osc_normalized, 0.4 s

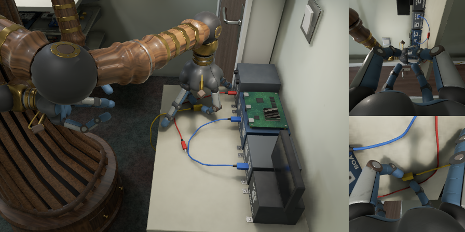R 679 57 14, -1 0 -100, -85 52 1, 31, tips 0 -26 163, 144 0 160, 0 25 163, -144 0 160. L 464 -144 138, 96 27 -3, 17 -69 -71, 48, tips 0 34 178, 33 0 179, 0 -34 179, -33 0 179. Camera 832 -670 679, -22 69 -69, 95 31 0

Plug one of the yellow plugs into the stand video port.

[0.002, -0.003, -0.086, 0.000, 0.000, 0.000, 0.68, 0.000, 0.000, 0.000, 0.000, 0.000, 0.000, 0.000, 0.000, 0.000, 0.000, 0.000, 0.000, 0.000, 0.000, 0.000, 0.000, 0.000, 0.000, 0.51, 0.000, 0.000, 0.000, 0.000, 0.000, 0.000, 0.000, 0.000, 0.000, 0.000, 0.000, 0.000]
